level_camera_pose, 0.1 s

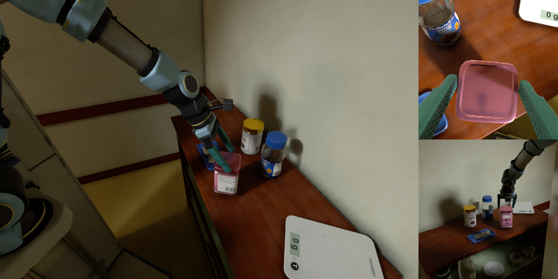R 50 412 426, 50 86 -11, -21 0 -98, 77. Camera 565, -1 63 78, 100 2 0
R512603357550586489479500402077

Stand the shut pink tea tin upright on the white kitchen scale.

R520599350551586489478500403067
